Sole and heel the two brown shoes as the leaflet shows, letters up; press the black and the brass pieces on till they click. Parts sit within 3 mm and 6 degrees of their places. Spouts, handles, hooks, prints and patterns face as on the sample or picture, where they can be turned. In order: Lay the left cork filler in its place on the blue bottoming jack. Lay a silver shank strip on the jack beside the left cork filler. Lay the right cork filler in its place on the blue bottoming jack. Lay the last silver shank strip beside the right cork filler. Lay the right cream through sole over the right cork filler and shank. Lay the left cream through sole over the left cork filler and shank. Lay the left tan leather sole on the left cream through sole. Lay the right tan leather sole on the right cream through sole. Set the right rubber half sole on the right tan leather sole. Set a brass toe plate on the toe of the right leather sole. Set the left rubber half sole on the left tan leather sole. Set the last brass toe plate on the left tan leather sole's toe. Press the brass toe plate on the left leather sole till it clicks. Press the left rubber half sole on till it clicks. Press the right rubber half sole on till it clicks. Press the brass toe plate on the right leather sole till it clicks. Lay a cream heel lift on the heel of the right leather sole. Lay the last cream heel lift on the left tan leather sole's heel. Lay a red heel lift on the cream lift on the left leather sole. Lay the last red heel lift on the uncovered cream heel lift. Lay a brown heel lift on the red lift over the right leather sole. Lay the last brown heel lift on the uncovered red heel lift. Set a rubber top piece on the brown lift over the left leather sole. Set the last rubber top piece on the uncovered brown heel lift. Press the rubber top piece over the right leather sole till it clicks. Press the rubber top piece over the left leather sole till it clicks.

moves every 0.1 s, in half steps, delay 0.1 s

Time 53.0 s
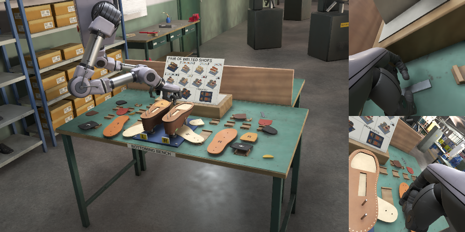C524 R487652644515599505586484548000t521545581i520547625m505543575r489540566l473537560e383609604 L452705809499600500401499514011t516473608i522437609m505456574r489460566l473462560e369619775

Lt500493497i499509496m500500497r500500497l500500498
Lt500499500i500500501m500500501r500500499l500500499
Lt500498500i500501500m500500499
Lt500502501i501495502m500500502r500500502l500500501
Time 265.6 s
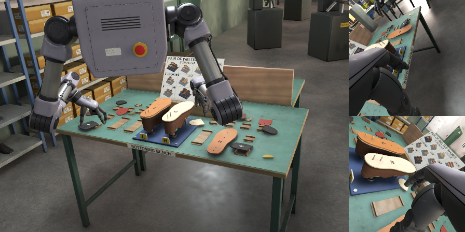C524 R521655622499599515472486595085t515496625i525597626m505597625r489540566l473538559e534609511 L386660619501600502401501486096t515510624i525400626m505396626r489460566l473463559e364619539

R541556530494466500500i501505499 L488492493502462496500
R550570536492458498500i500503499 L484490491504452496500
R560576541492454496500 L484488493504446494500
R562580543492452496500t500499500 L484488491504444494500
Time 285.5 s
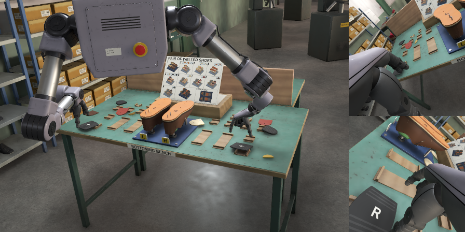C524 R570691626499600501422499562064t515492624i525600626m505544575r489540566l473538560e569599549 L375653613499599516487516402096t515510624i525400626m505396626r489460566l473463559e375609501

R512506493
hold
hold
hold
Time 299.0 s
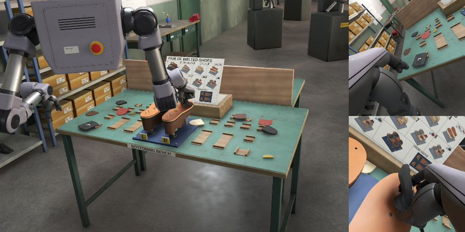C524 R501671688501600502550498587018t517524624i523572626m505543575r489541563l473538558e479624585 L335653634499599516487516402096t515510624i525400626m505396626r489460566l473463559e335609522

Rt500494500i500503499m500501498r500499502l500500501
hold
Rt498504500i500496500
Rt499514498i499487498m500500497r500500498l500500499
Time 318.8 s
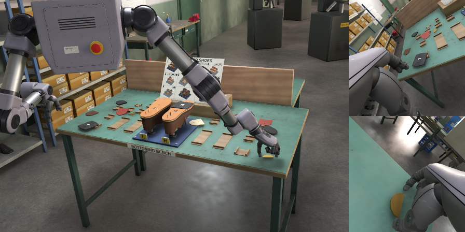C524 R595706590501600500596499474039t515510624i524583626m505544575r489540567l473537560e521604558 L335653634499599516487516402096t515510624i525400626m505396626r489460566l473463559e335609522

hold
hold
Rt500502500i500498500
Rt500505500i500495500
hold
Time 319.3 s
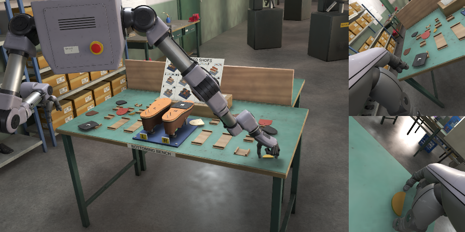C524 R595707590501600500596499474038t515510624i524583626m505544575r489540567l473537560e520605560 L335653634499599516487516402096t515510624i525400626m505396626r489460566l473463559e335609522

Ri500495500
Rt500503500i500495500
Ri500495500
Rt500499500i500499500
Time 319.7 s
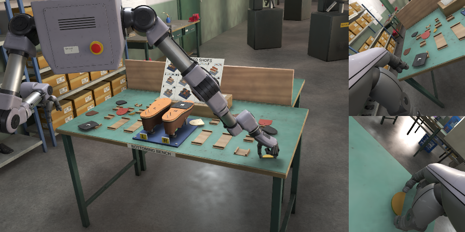C524 R595707590501600500596499474031t515514624i523577626m505544575r489540567l473537560e520605559 L335653634499599516487516402096t515510624i525400626m505396626r489460566l473463559e335609522

Rt501503499i500496499m500500498r500500498l500500498
Rm500500497r500500497l500500497
R500496500t500506500i499495500m500500497
R500492500i500496500m500500497r500500497l500500497
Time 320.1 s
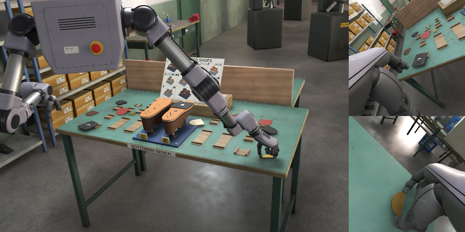C524 R595707590501600500596499474030t515514624i523576625m505544573r489540564l473538558e520605559 L335653634499599516487516402096t515510624i525400626m505396626r489460566l473463559e335609522

R502488500m500500497r500500497
R502484500i500495499m500500497l500501498
R502480500r500501498
R500476500
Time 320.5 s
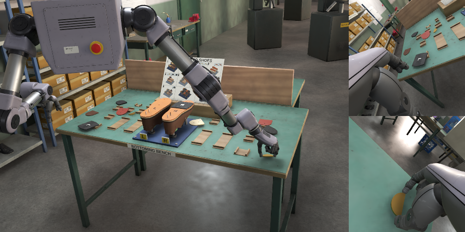C524 R595704590501600500596499474030t514515625i523576626m505544569r489540561l473538555e522603557 L335653634499599516487516402096t515510624i525400626m505396626r489460566l473463559e335609522

R500472500
R500472500
R500476500
R500480500t501505499i500495499m500500499
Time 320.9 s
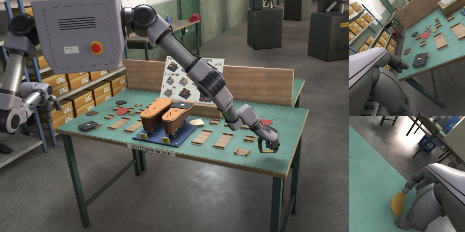C524 R595699590501600500596498474027t515516625i523574625m505544568r488541560l473538555e526598552 L335653634499599516487516402096t515510624i525400626m505396626r489460566l473463559e335609522

R498490500t500504500i499496500
Rt500501500i500501501m500500506r500499506l500499505
Rt500502500i500499501
Rt500504500i500497500
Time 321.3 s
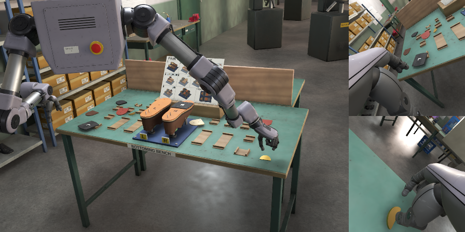C524 R595696590501600500596499474020t515521624i522569625m505543569r489541561l473538556e528595550 L335653634499599516487516402096t515510624i525400626m505396626r489460566l473463559e335609522

Ri500495500l500500501
Rt500497500i501505500
Rt500492500i501510500
Rt500488500i501513500
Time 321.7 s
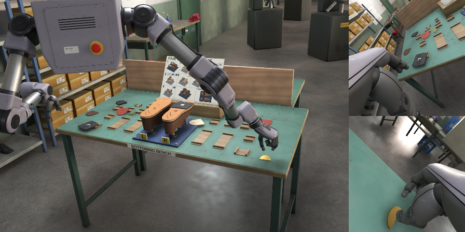C524 R595696590501600500596499474016t515524624i522567626m505544574r489540566l473537560e527595550 L335653634499599516487516402096t515510624i525400626m505396626r489460566l473463559e335609522

Rt500489500i501511500
hold
hold
hold
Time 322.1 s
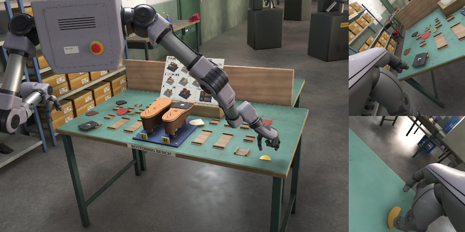C524 R595696590501600500596499474037t515511624i524582626m505544574r489540566l473537560e527595550 L335653634499599516487516402096t515510624i525400626m505396626r489460566l473463559e335609522

hold
R498498496
R495490480
R491484466
R490482460
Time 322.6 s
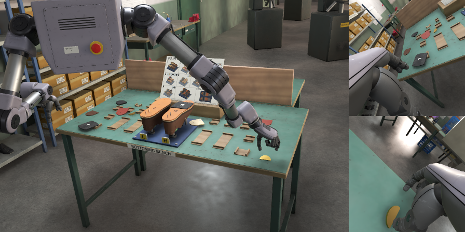C524 R594695587501600500596498474038t515510624i524583626m505544574r489540566l473537560e529591546 L335653634499599516487516402096t515510624i525400626m505396626r489460566l473463559e335609522

R489486466
R495492482
R498498494
hold
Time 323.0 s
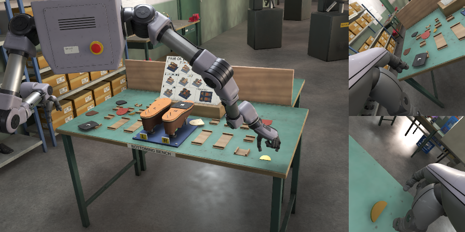C524 R592692581501600500596498474038t515510624i524583626m505544574r489540566l473537560e531587542 L335653634499599516487516402096t515510624i525400626m505396626r489460566l473463559e335609522

hold
R510506506500506500500
R517514513500514500500
R519520517500518500500
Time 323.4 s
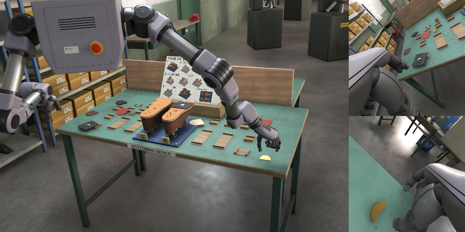C524 R593693582501600500596499472038t515510624i524583626m505544574r489540566l473537560e531587543 L335653634499599516487516402096t515510624i525400626m505396626r489460566l473463559e335609522

R521524517500520500500
R523524517500522500500
R523524519500520498500
R519526515500516498500
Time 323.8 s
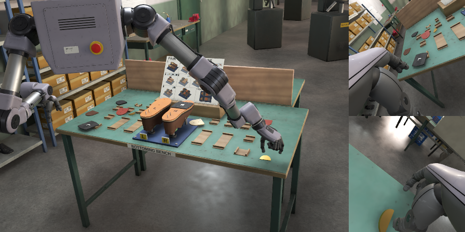C524 R598697585501600500591499458038t515510624i524583626m505544574r489540566l473537560e527597553 L335653634499599516487516402096t515510624i525400626m505396626r489460566l473463559e335609522

R512524511500512500500
R506520504
R502516502
R500512500
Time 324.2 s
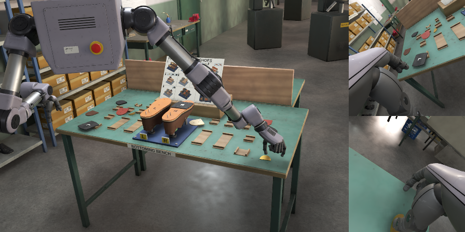C524 R601702588501600500587499450038t515510624i524583626m505544574r489540566l473537560e523604566 L335653634499599516487516402096t515510624i525400626m505396626r489460566l473463559e335609522

R500506500
R500504500
R500504498
R500504500
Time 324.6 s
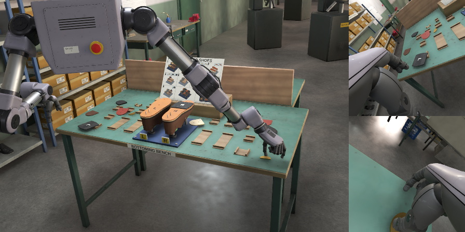C524 R601704588501600500587499450038t515510624i524583626m505544574r489540566l473537560e521606569 L335653634499599516487516402096t515510624i525400626m505396626r489460566l473463559e335609522

hold
hold
hold
R500494500
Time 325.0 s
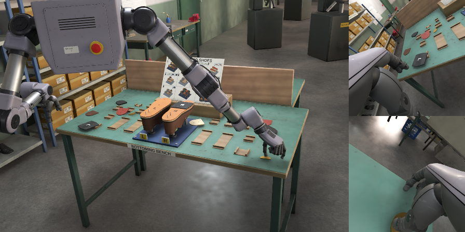C524 R601705588501600500587499450038t515510624i524583626m505544574r489540566l473537560e521606570 L335653634499599516487516402096t515510624i525400626m505396626r489460566l473463559e335609522

R498484500
R492476494
R482472489
R469472483
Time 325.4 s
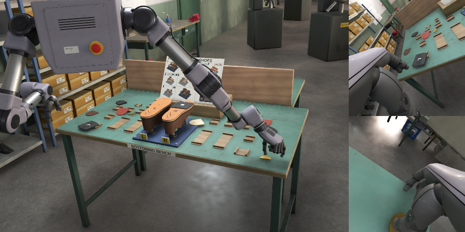C524 R600702588501600500587499450038t515510624i524583626m505544574r489540566l473537560e523603564 L335653634499599516487516402096t515510624i525400626m505396626r489460566l473463559e335609522

R459474478
R457474476
R459476478
R465478482
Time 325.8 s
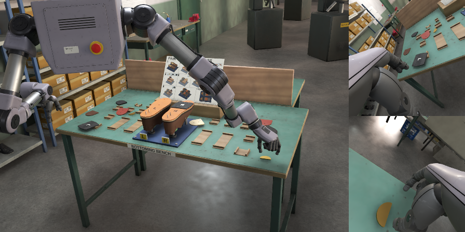C524 R592696583502600500587498450038t515510624i524583626m505544574r489540566l473537560e528594549 L335653634499599516487516402096t515510624i525400626m505396626r489460566l473463559e335609522

R473484487
R486492491
R496498498
hold
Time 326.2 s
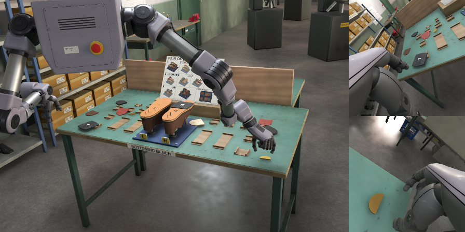C524 R586692580502600500587499450038t515510624i524583626m505544574r489540566l473537560e530588543 L335653634499599516487516402096t515510624i525400626m505396626r489460566l473463559e335609522

R500500500
R502502500
R506510508
R509520516500502500500
R513530527
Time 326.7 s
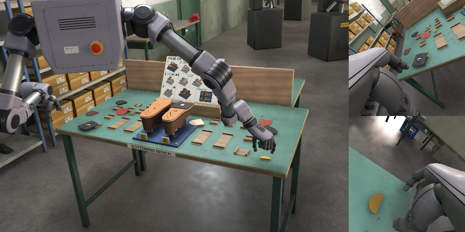C524 R587693581501600500587499450038t515510624i524583626m505544574r489540566l473537560e530589544 L335653634499599516487516402096t515510624i525400626m505396626r489460566l473463559e335609522

R519538533
R517542529
R511542521
R506536510
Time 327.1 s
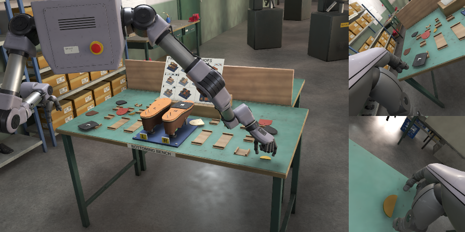C524 R590701587501600500586499450038t515510624i524583626m505544574r489540566l473537560e524600554 L335653634499599516487516402096t515510624i525400626m505396626r489460566l473463559e335609522

R500526502
R500514498
hold
hold
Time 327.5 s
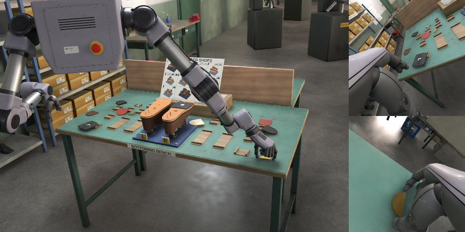C524 R591707588501600500586499450038t515510624i524583626m505544574r489540566l473537560e519606561 L335653634499599516487516402096t515510624i525400626m505396626r489460566l473463559e335609522

Rt500503500i500498500
Rt500506500i500495500
hold
Ri500495500
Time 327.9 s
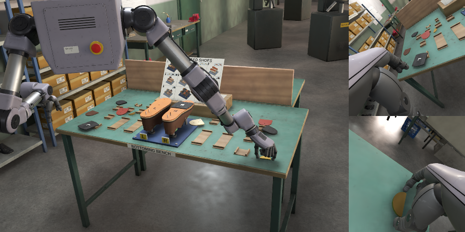C524 R591707588501600500586499450033t515513624i523579626m505544574r489540566l473537560e519606561 L335653634499599516487516402096t515510624i525400626m505396626r489460566l473463559e335609522

Rt500503500i500495500
Ri500495500
Rt500501500i500499500
Rt500504500i500497500m500500498r500500498l500500498
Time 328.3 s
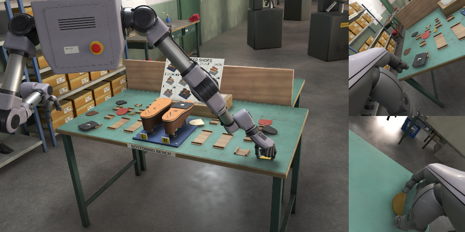C524 R591707588501600500586499450031t515514624i523576626m505544574r489540566l473537560e519606561 L335653634499599516487516402096t515510624i525400626m505396626r489460566l473463559e335609522

Rm500500497r500500497
R498498500t500505499i499495499m500500497l500500497
R498494500t501505499i500495499m500500497r500500497
R500490500t501505499i500494499m500500497l500500498
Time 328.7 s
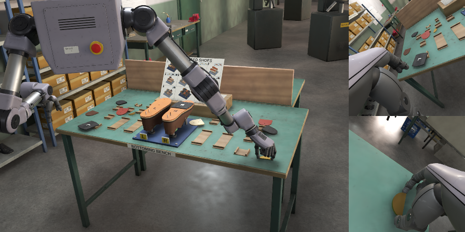C524 R590706588501600500586499450030t515515624i523575626m505544571r489540563l473537557e520605560 L335653634499599516487516402096t515510624i525400626m505396626r489460566l473463559e335609522

R502484500t501506500m500500497r500501498l500501498
R502478500r500501498
R502474500
R500472500
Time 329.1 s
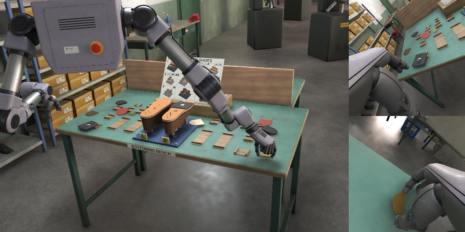C524 R591703588501600500586499450030t515515624i523575626m505544568r488541561l473538555e522603557 L335653634499599516487516402096t515510624i525400626m505396626r489460566l473463559e335609522

R500472500
R500476500
R500482500
R500490500
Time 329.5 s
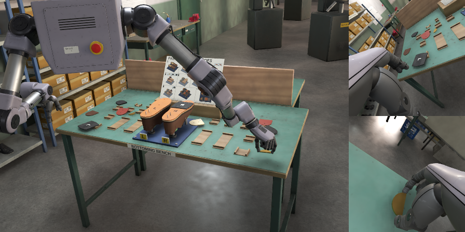C524 R591697588501600500586499450029t515515624i523575626m505544568r488541560l473538555e526597552 L335653634499599516487516402096t515510624i525400626m505396626r489460566l473463559e335609522

hold
hold
R500482502
R496462506
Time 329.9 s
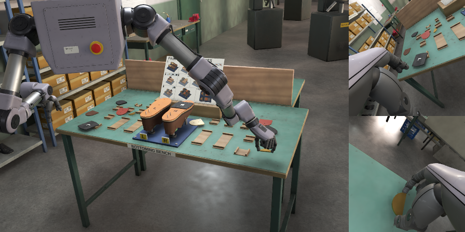C524 R590696588501600500586499449029t515515624i523575626m505544568r488541560l473538555e527596552 L334653634499599516487516402096t515510624i525400626m505396626r489460566l473463559e335609522

R481456523498498500500
R460460546500494500500
R441466571500492502500
R432470581500492502500
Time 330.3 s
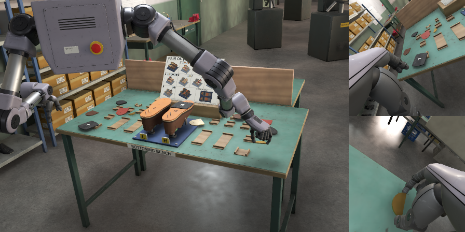C524 R585687595502600500588498452029t515515624i523575626m505544568r488541560l473538555e532589549 L335653634499599516487516402096t515510624i525400626m505396626r489460566l473463559e335609522

R428474589500490500500
R426476587500490500500
R426476589502490502500
R428476587502490502500
